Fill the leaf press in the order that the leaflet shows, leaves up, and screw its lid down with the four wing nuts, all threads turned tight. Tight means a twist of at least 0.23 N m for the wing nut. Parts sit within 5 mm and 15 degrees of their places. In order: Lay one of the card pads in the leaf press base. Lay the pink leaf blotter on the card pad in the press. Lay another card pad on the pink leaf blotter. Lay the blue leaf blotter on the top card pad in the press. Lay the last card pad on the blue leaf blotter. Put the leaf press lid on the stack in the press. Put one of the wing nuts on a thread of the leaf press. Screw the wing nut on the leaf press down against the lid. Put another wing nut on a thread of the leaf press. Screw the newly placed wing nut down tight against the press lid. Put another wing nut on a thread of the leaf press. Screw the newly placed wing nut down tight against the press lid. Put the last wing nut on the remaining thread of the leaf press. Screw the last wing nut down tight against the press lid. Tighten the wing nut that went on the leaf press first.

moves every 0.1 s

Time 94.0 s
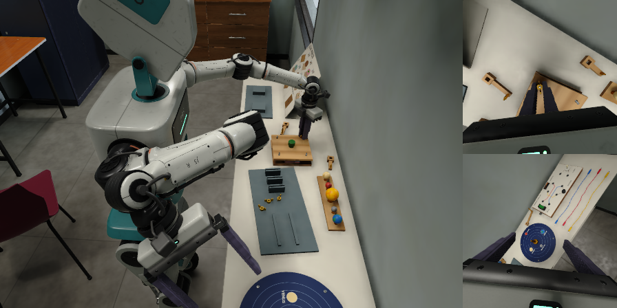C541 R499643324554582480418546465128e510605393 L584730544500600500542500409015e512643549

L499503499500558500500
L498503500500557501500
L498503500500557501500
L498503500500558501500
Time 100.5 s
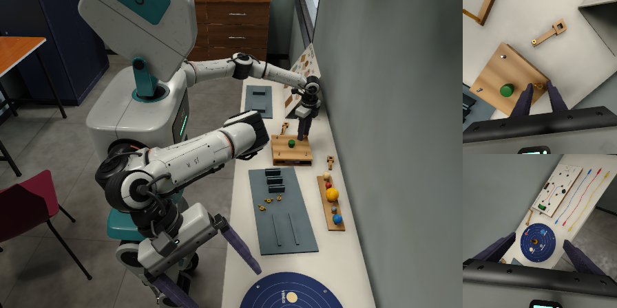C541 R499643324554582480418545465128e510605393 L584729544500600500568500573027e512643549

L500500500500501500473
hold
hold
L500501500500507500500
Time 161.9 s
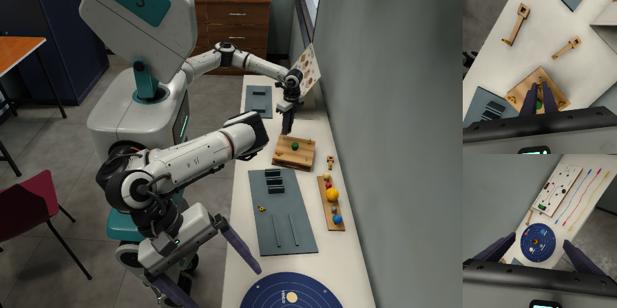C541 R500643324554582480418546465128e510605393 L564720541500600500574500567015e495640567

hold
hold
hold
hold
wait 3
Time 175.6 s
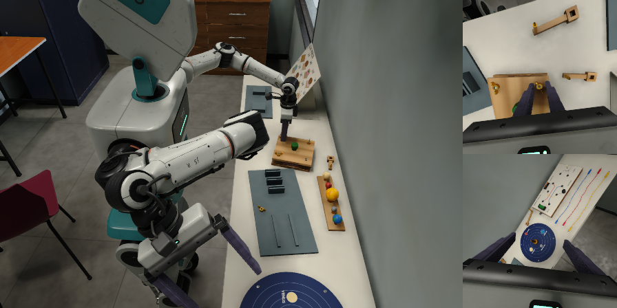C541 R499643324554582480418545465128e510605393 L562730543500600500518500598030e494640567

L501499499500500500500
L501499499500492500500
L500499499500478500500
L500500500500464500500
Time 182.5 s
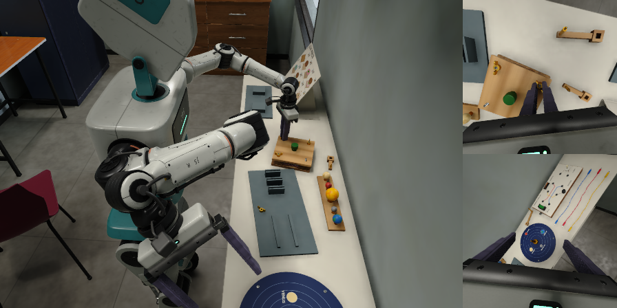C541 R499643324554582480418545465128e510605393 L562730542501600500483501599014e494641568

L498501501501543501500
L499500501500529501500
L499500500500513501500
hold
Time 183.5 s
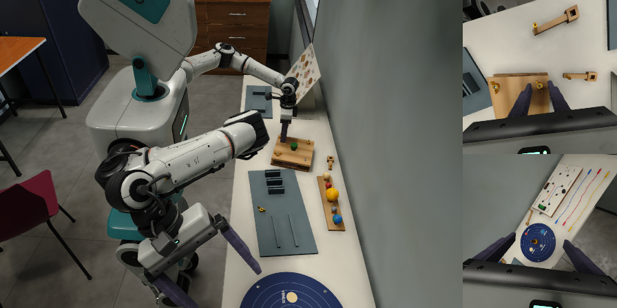C541 R499643324554582480418545465128e510604393 L562730543500600500518500598042e494641568

L500500500
L500500500500498500500
L500500500500485500500
L500500500500470500500
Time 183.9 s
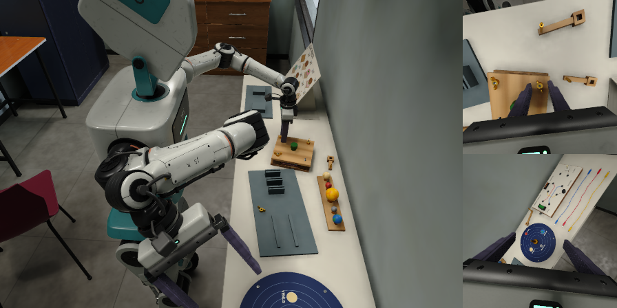C541 R499643324554582480418545465128e510604393 L562730543500600500502500600043e494641568

L499500500500457500500
L499500500500448500500
L499500500500444500500e501497500
L499500500500443500500
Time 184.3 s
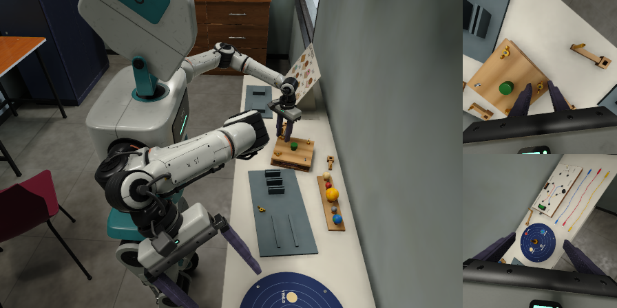C541 R499643324554582480418545465128e510605393 L561730543500600500431500572043e494640568

L500499500500442500500
L499500500500442500500
L499500500500443500500
L500500500500443500500
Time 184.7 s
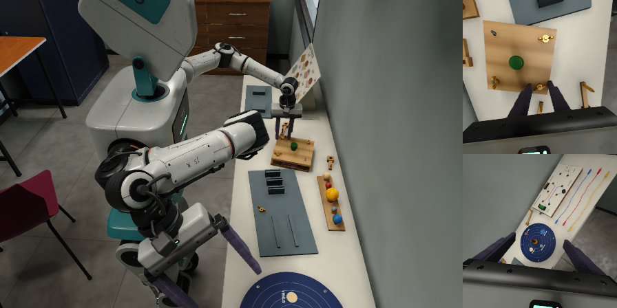C541 R499643324554582480418545465128e510605393 L561730542500600500400500493043e494641568

L500500501500443500500
L500500500500443500500
L500500500500442500500e501497500
L500500500500442500500
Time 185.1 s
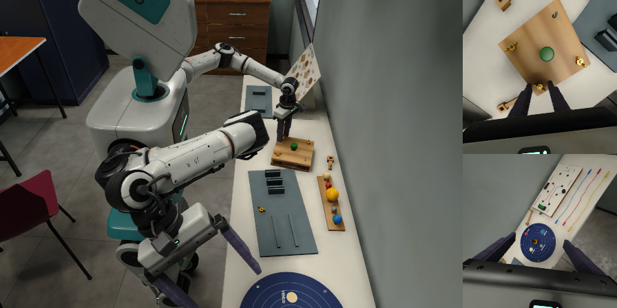C541 R499643324554582480418545465128e510605393 L561730543500600500441500419043e494641568

L500500500500443499500
L499500500500443500500
L500500500500443500500
L501500500500443500500
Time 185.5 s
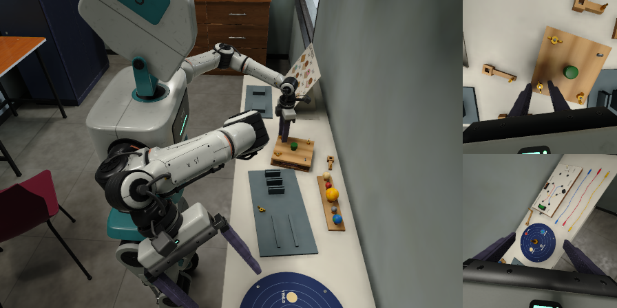C541 R499643324554582480418545465128e510605393 L561730543500600500524500403043e493641568

L500500500500442500500
L500500500500442500500
L500500500501443500500e502498499
L500500500501443500500
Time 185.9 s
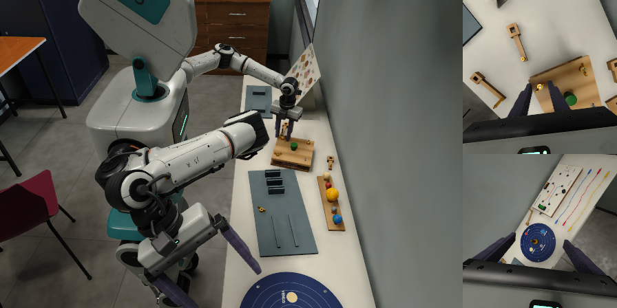C541 R499643324554582480418545465128e510605393 L561730543500600500590500456043e493641568

L500500500500443500500
L500500500500443500500
L500500500500442500500
L500500500500444500500
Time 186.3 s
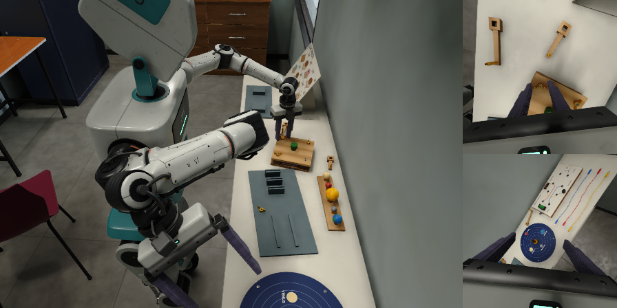C541 R499643324554582480418545465128e510605393 L561730543500600500591500541043e493642568

L500500500500453500500e500498500
L500500500500463500500
L500500500500479500500
hold
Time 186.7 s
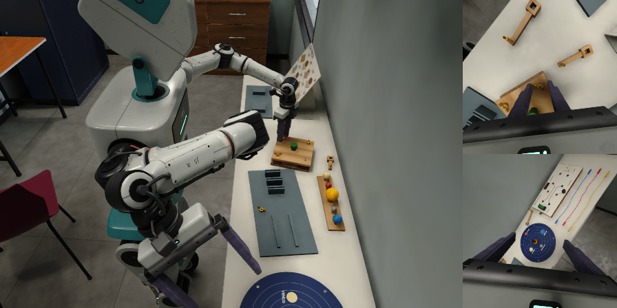C541 R499643324554582480418545465128e510604393 L561730543500600500564500577043e493642568

hold
L500500500500500500460
L500500500500500500460
L500500500500500500460
hold
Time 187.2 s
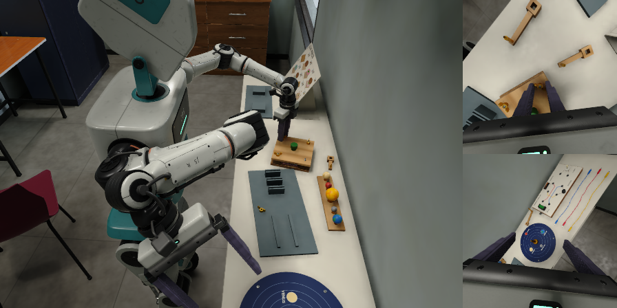C541 R499643324554582480418545465128e510605393 L561730543500600500564500577021e493642568

L500500500500501500490
L500500500500501500493
L500500500500500500493
L500500500500500500493
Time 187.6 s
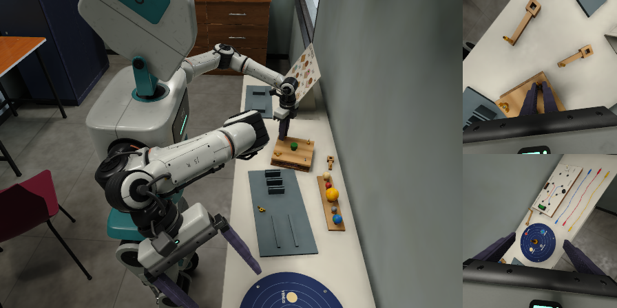C541 R499643324554582480418545465128e510605393 L561730543500600500564500577014e493642568

hold
hold
L500500500500502500500
L500501500500513500500
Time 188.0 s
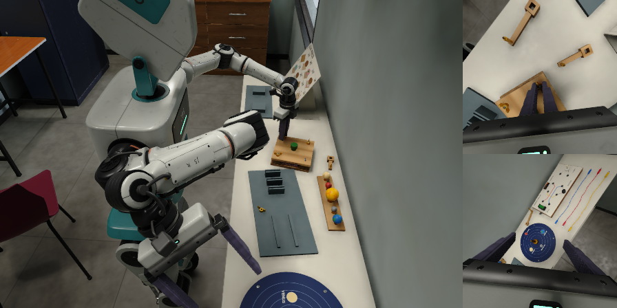C541 R499643324554582480418545465128e510605393 L561730543500600500567500574014e493642568

L500501500500527500500
L500501500500539500500
L500502500500548500500
L500502500500552500500
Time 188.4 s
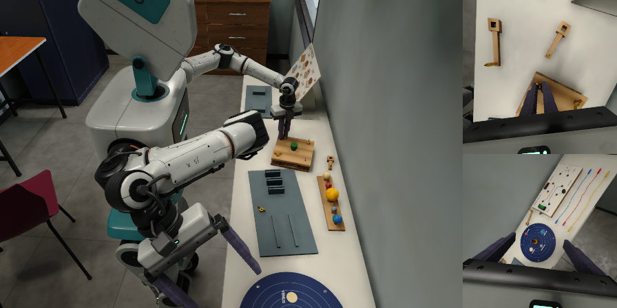C541 R499643324554582480418546465128e510604393 L561730543500600500598500520014e493642568

L500502500500552500500
L499506500500552500500e500499500
L498510501500553500500e500499500
L498510501500553501500
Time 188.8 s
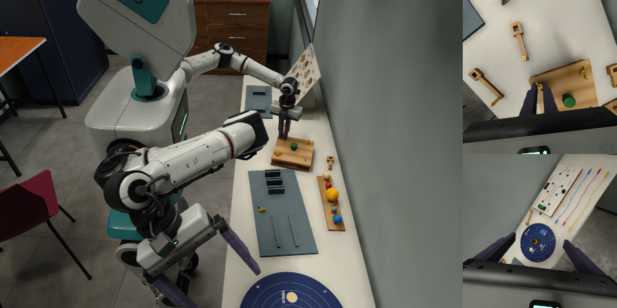C541 R499643324554582480418546465128e510604393 L561730543501600500583499444014e493641568

L498511501500553501500
L498511501500553501500
L498511501500553501500
L497511501500553501500
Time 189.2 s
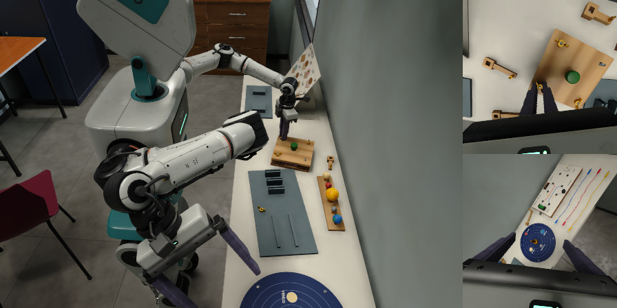C541 R499644324554582480418546465128e510604393 L561730543501600500517500401014e494642568

L497511501500552501500
L497511502500552501500
L497510502501551501500e502499499
L497510502501544501500
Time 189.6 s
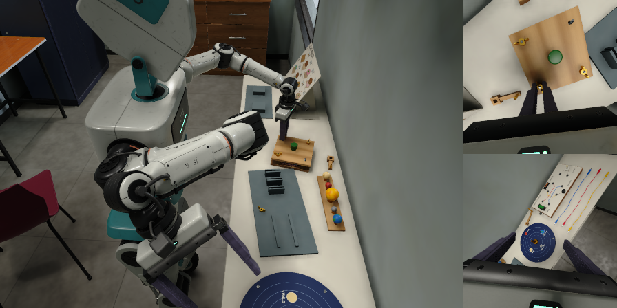C541 R499644324554582480418546465128e510605393 L561730542501600500444501417014e494641568

L498510502500535501500
L498510502500522501500
L498510502500511501500
hold
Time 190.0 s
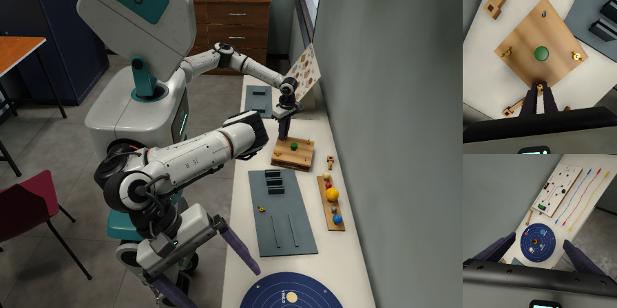C541 R499643324554582480418546465128e510605393 L561730542501600499423500437014e493641568

L498510502501501501500
hold
hold
L498510502500519501500
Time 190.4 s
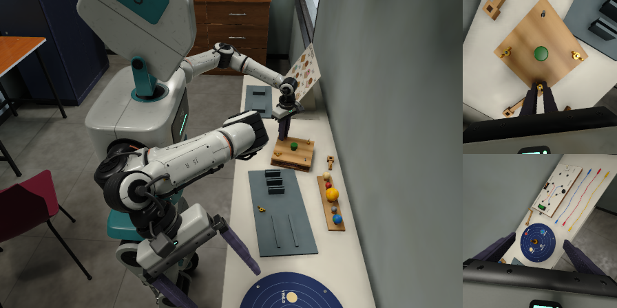C541 R499643324554582480418546465128e510605393 L561730542501600500420501440014e494641568

L498510501500539501500
L499510501501545501500
L499510501501543501500
L499510501500530501500
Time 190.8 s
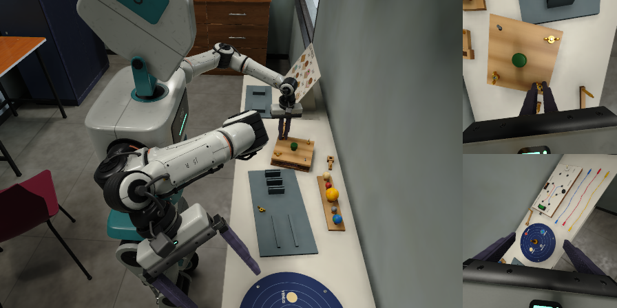C541 R499643324554582480418546465128e510605393 L561730542501600500400501499014e494641568

L499510501500515501500
hold
hold
L499510501500519501500
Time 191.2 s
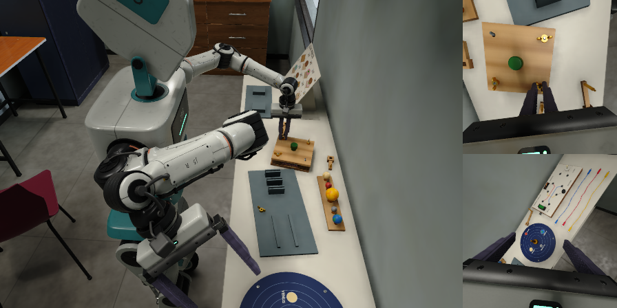C541 R499643324554582480418546465128e510605393 L561730542501600500401501511014e494641568

L499510501500537501500
L499510501501543500500
L499510501501541500500e502498499
L499510501500529501500e501499499
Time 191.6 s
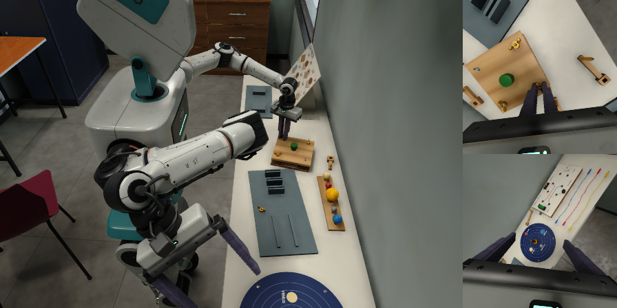C541 R499643324554582480418546465128e510605393 L561730542501600500424501565014e494641568

L499510501500515501500
hold
hold
L499510501500516500500
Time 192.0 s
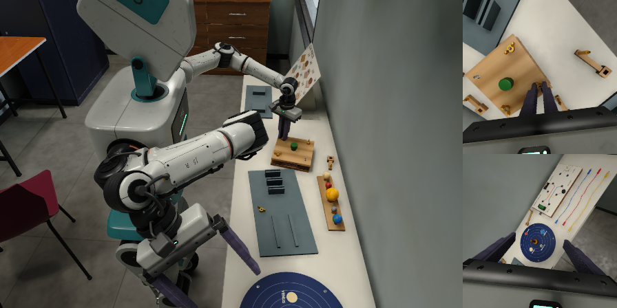C541 R499643324554582480418546465128e510605393 L561730542500600500431501572014e494641568

L499510501500530500500
L499510501501535500500
L499510501501534501500
L499510501500524501500
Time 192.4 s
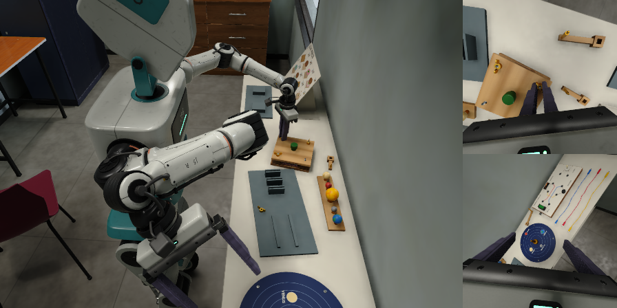C541 R499643324554582480418546465128e510605393 L561730543500600500472500596014e494641568

L499510501500513500500
L499510501500506500500
hold
hold
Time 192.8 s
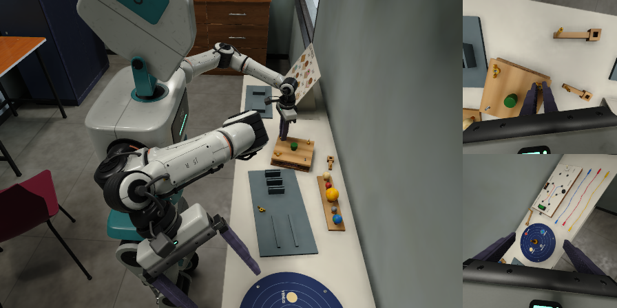C541 R499643324554582480418546465128e510605393 L561730543500600500479500598014e494641568

L499510501500518500500
L499510501500532500500
L499510501500526501500
L499509501500514501500
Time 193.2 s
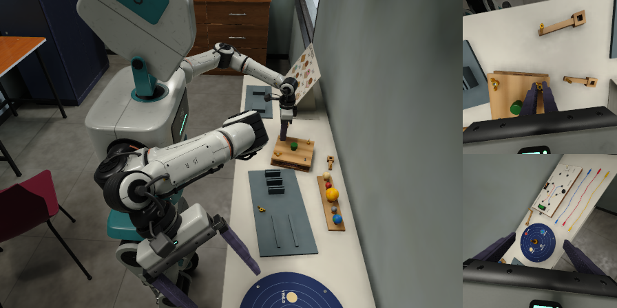C541 R499643324554582480418546465128e510605393 L561730543500600500510500599014e494641568

L499509501500507500500
hold
hold
L499505500
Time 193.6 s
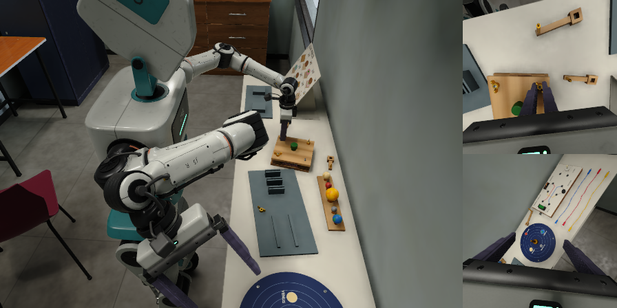C541 R499643324554582480418546465128e510605393 L561730543500600500514500599014e494641568

L500501500500500500500
L500500500
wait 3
L500500500500500500529
hold
hold
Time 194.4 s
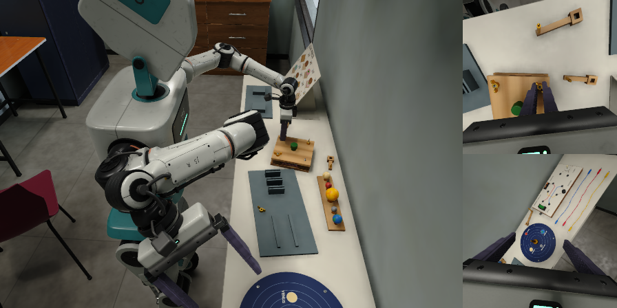C541 R500643324554582480418545465128e510604393 L561730543500600500513500599014e494641568

hold
hold
hold
hold
hold
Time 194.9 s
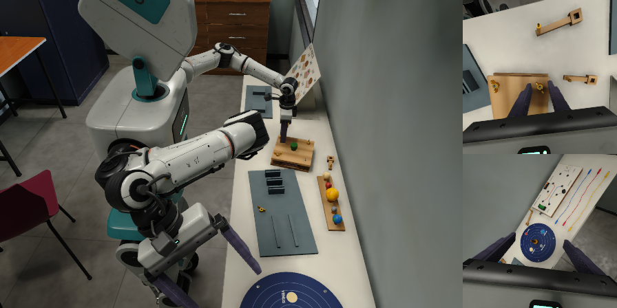C541 R499643324554582480418545465128e510604393 L561730543500600500514500599043e494641568

L500500500500493500500
L500500500500481500500
L500500500500467500500e500498500
L500500500500455500500
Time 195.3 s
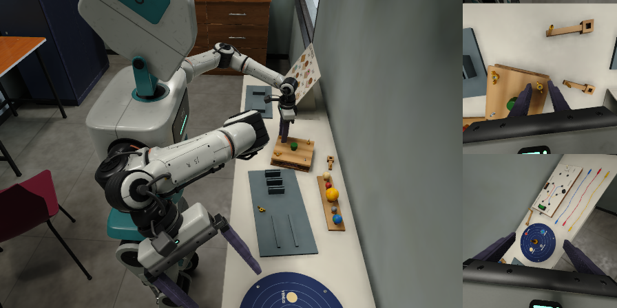C541 R500643324554582480418545465128e510604393 L561730543500600500485500599043e494640568

L500499499500450500500
L500500500500448500500
L500500500500448500500
L500500500500448500500e500499500
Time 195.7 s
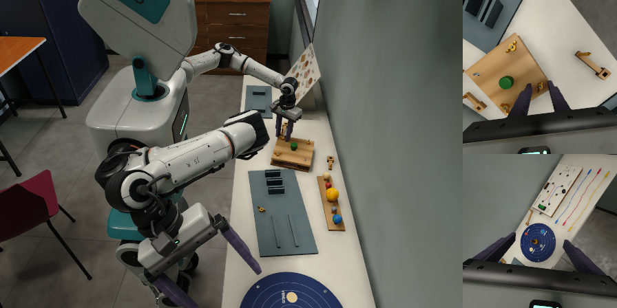C541 R499643324554582480418545465128e510604393 L561730543500600500420500560043e494641568

L500500500500447500500
L500500500500447500500
L500500500500448500500
L500500500500448500500
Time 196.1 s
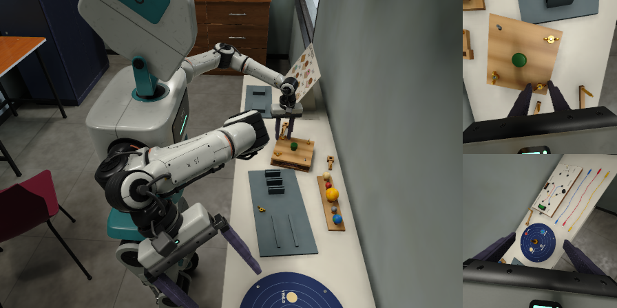C541 R499643324554582480418545465128e510604393 L561730543500600500400500494043e494641568

L500500500500447500500e500499500
L500500500500447500500
L500500500500448499500
L500501500500448499500
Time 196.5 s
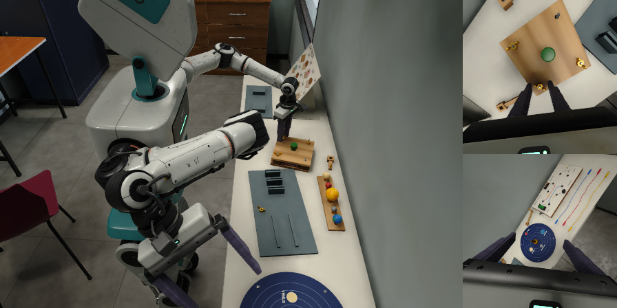C541 R500643324554582480418545465128e510604393 L561730543500600500442500418043e494641568

L500500500500452500500e500499500
L500500500500460500500
L500500500500474500500
L500500500500489500500
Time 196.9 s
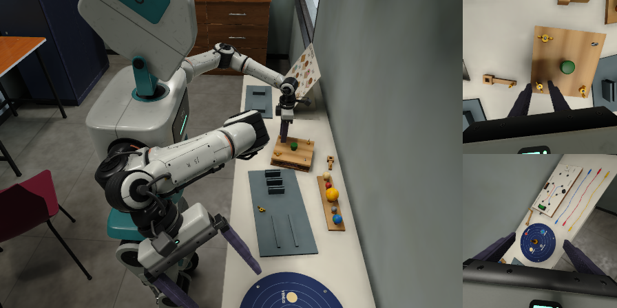C541 R500643324554582480418545465128e510604393 L561730542500600500498500400043e494641568

L500500500
L500500500500500500500
hold
L500500500500500500460
L500500500500500500460
L500500500500500500460
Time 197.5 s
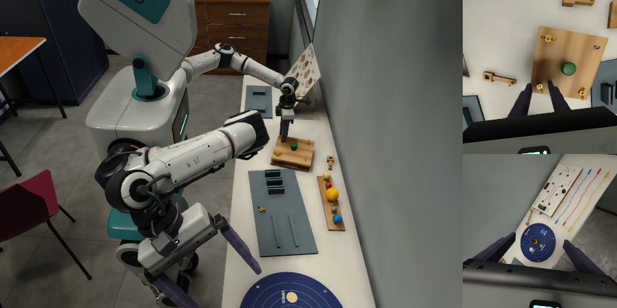C541 R499643324554582480418545465128e510604393 L561730542500600500500500400033e494641568

L500500500500500500467
hold
hold
L499503500
L499509501
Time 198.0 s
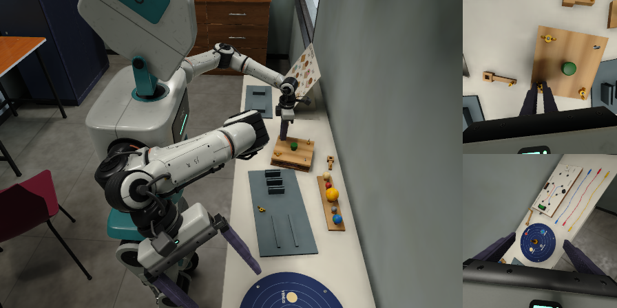C541 R499643324554582480418546465128e510604393 L561730543500600500500500400014e493641568

L498511502500511500500
L498512502500530501500
L498511502500535501500
L498510502501524501500
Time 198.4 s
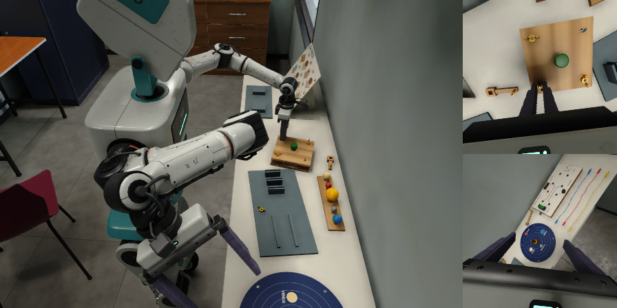C541 R499644324554582480418546465128e510604393 L561730543501600499469500405014e493641568

L498510502501512501500
L498510501
hold
hold
L499505501500501500500
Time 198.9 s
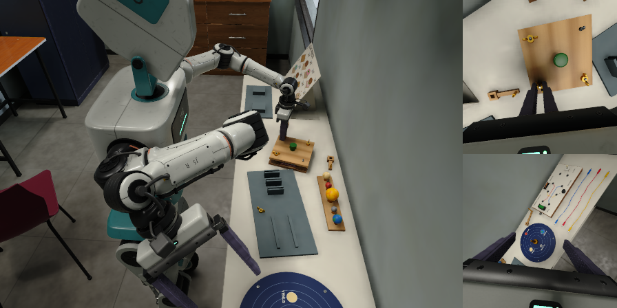C541 R499643324554582480418546465128e510604393 L561730543501600500461500408014e493642568

L500501500500500500500
hold
L500500500
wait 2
L500500500500501500510
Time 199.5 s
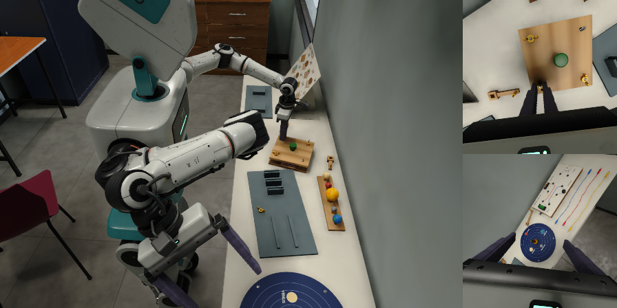C541 R500643324554582480418545465128e510604393 L561730543501600500461500408014e493641568

L500500500500501500509
hold
hold
L500495500
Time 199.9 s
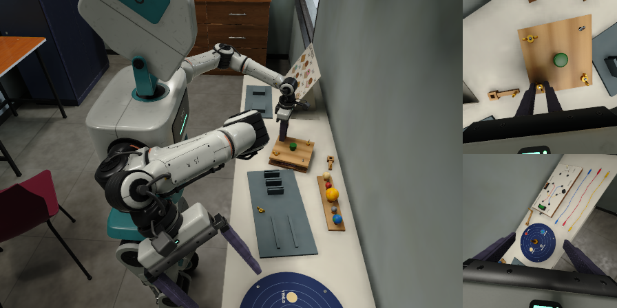C541 R499643324554582480418545465128e510604393 L561730543501600500461500408024e493641568

L500487500
L497483492
L493486478500501500500e500492501
L489490465500503500500
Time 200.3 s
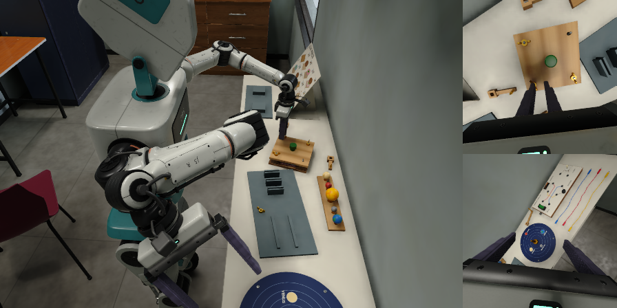C541 R499643324554582480418545465128e510605393 L559724536501600500460500409023e493639569

L486495456500504500500
L484498453500503501500
L484499453500503501500
L484500452500504500500
